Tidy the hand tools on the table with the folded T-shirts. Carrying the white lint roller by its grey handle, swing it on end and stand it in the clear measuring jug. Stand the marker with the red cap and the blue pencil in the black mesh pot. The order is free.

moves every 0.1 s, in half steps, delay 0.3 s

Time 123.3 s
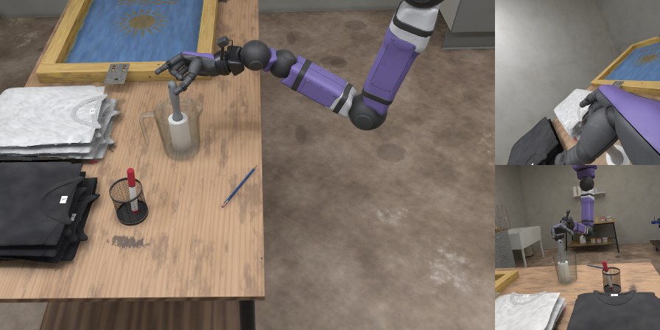C546 R445697513423533445443501582063t515491622i515603619m506536587r491531578l482532570e574713496

R512510495506500496500t500513500i500490503
R524522487512500493500
R538534481517498488500t500509498i500491502
R545544477520498486500t501510492i500492497
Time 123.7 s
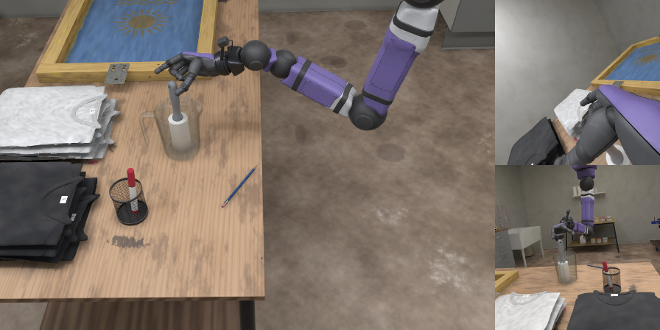C546 R447698513423535446443500582053t515499622i515597621m506536587r491531578l482532570e574713496

R554552475526496479500t500511487i500488487
R561562470528496476500t501511487i499491492
R568576466528494469500t501511490i497500503
R569586465527494467500t502511494i496505509
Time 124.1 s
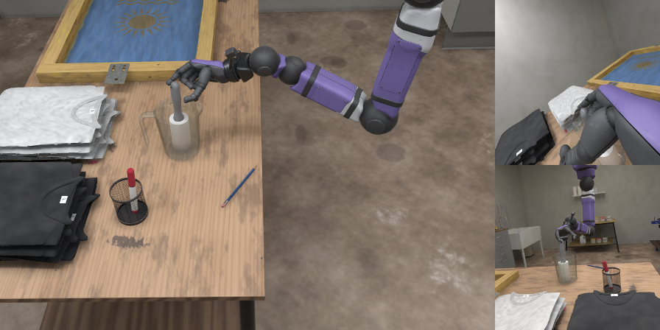C546 R454704509427548451441493581036t516511615i518588618m506536587r491531578l482532570e583714492

R558562468528492471500t501511497
R560564469528490469500t499502500i500490496m500500499r500500499l501500500
R562566468527490468500t500506499i501474492m500499496r500499496l501499497
R558564468527490468500t501512497i503466488m500498496l501499496
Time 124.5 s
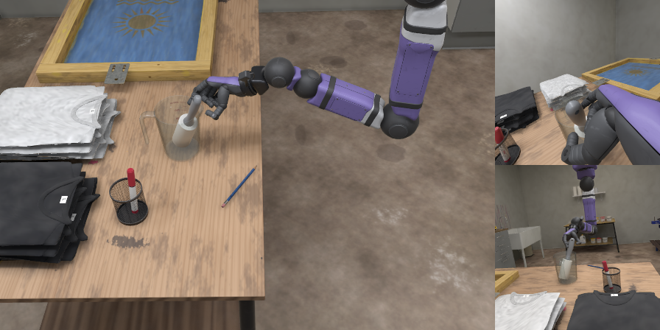C546 R469720503443572462435489575024t517525604i516593621m506536587r491531578l482532570e595715488

R553564468524488469500t502515495i503474491m500498496r500499496l502499496
R555568469523486467500t503517494i502481495m501498496r500499496l502500496
R554576471519486465500t503517493i501483496m501498496r500499496l501500496
R550578471516486463500t504516493i499490499m500499496r500499496l501499496
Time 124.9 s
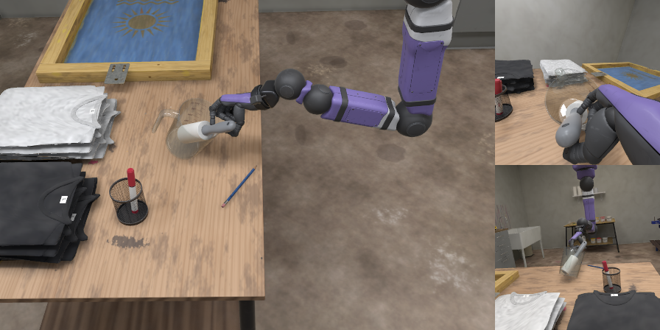C546 R481731498459588474428487568018t514521608i518573614m506534582r492530574l483531565e602714490

R538558476515488469500t502506496i500498494m500499496r500499496l500500497
R530544479514488476500t500494503i499505495m499504508r500501503l499501505
R526538484512490479500t500492502i499507493m500502506
R515524492t500494502i500505494
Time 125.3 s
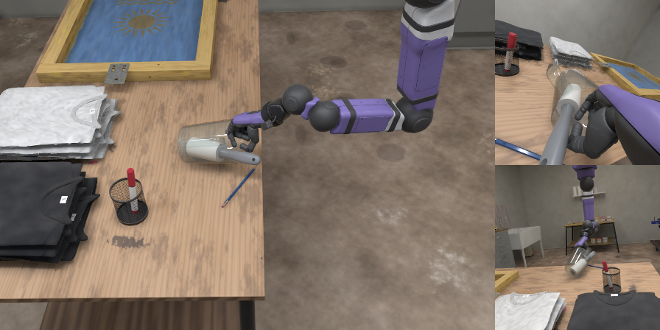C546 R492745493480597483420494560000t518536601i518563609m507533578r492529570l483531561e601714493

Ri500504495m500501503r500501503
R499502502499500497500i500500499r500501503l500501502
Ri500499502l500501502
Rm500501501l500501504
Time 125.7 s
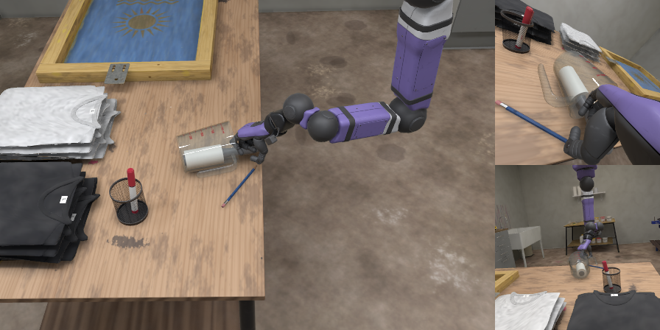C546 R495749492487598487418497557008t517529604i518569603m507535584r492531575l482532567e598714494

Ri500499502l500500503
Ri500499501l500500501
Rl500500501
hold
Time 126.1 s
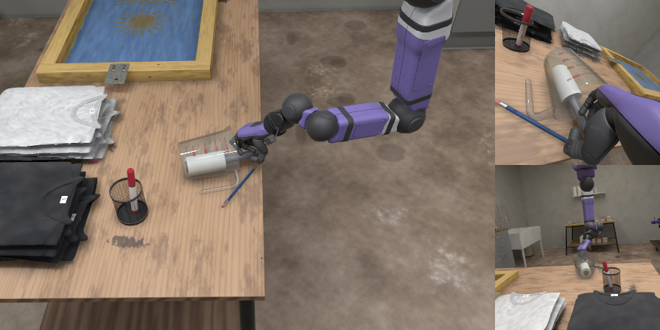C546 R495749492488598487418498557008t518529604i518568605m506536587r492532578l482533570e598714493

hold
hold
hold
hold
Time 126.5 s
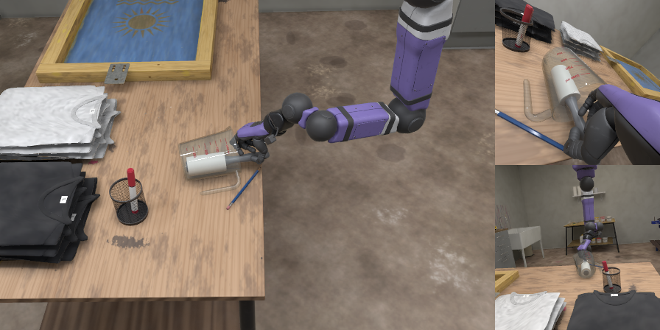C546 R495749492488598487418498557008t518529604i518567605m506536587r492532578l482532570e597714493

hold
hold
hold
hold
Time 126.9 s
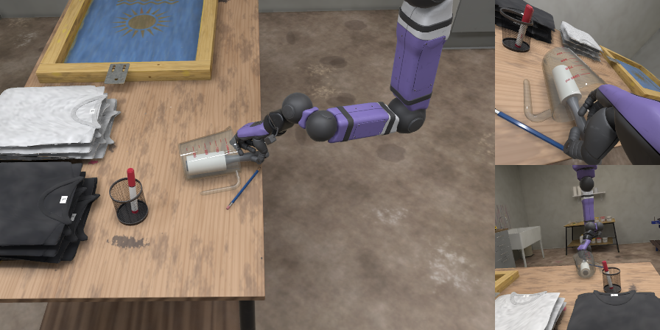C546 R495749492488598487418498557008t518529604i518567605m506536587r492532578l482532570e597714493

hold
hold
hold
hold
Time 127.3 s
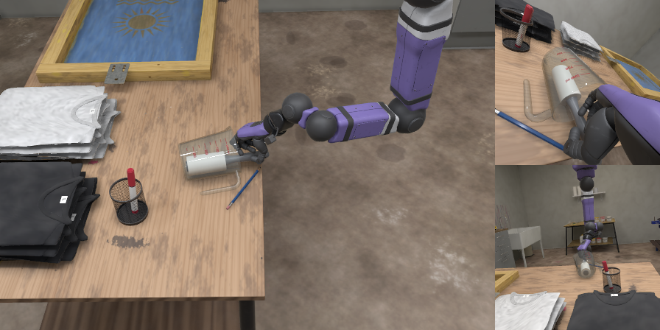C546 R495749492488598487418498557008t518529604i518567605m506536587r492532578l482532570e597714493

hold
hold
R511498501502496501500t500498500i500501500
R522494504502492501500
R534488508504488502500
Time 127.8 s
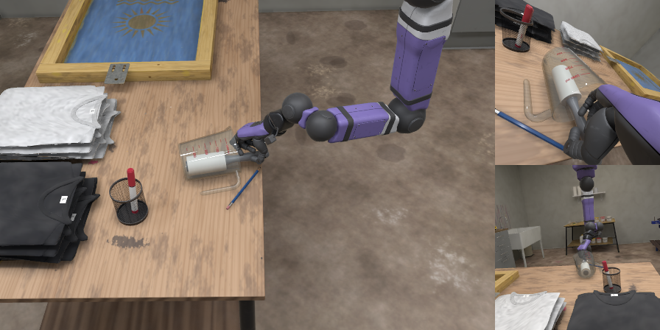C546 R495749492488598487418498557008t518529604i518567605m506536587r492532578l482532570e597714493

R532478507504484502500
R527472504504484502500
R519472503502488501500
R511482501501492503500
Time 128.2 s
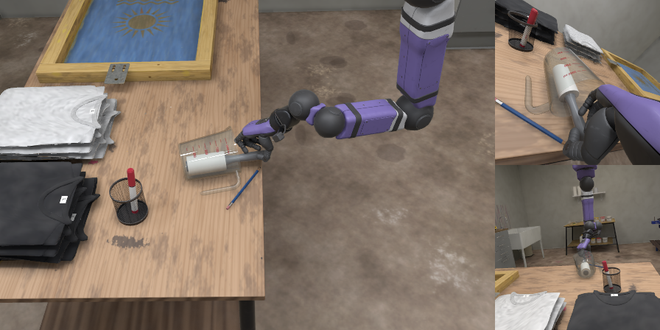C546 R500746493488599488414496550010t518527604i518568605m506536587r492532578l482532570e605713496

hold
hold
hold
hold
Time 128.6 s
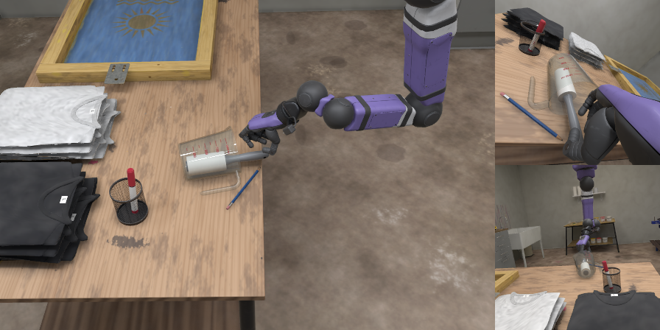C546 R503743493488599488411494544010t518527604i518568605m506536587r492532578l482532570e610712497

R500500500 B500498502
B500493506
B500485513
B500476520
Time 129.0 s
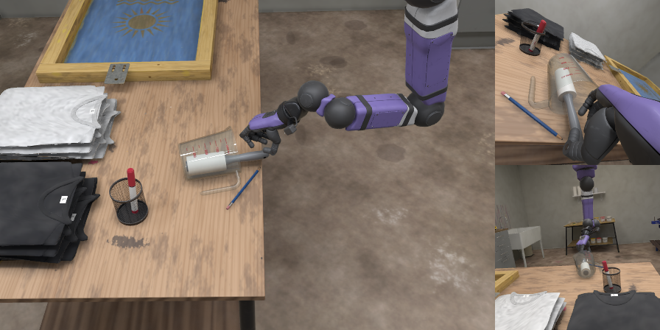C546 R503743493488599488411494544010t518527604i518568605m506536587r492532578l482532570e610712497

B500467528
B499458535
B497451541
B495445546
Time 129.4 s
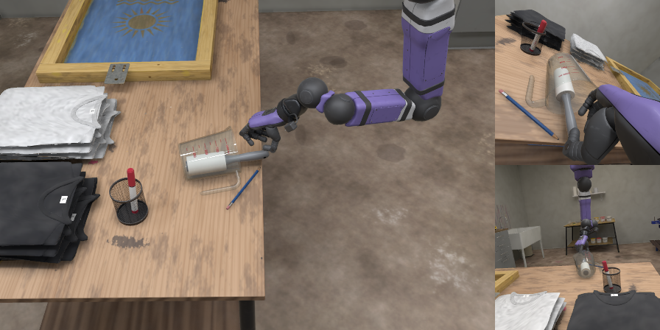C546 R503743497488599487408494540010t518527604i518568605m506536587r492532578l482532570e609712506

B493439550
B490434554
B487430558
B484428560
